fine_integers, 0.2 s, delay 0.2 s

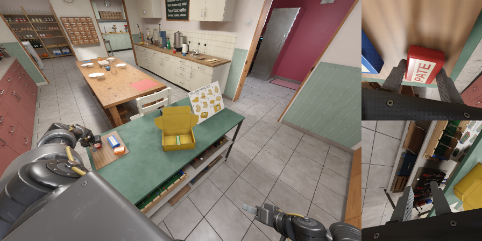R 426 -118 121, 24 60 -76, -36 79 50, 31. L 301 907 30, 24 40 -88, -86 51 0, 51. Base. Head 32 40. Camera 123 45 767, 65 41 -64, 53 -85 0
42620,-11774,12099,-3984,26308,8351,3052,30096,90655,2959,-13360,23433,3322,5131,0,0,0,5573,6920

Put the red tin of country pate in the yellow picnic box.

42627,-11788,12097,-3983,26306,8354,3052,30646,89987,7226,-13367,23428,3317,4272,-12,1,-3,5544,6937
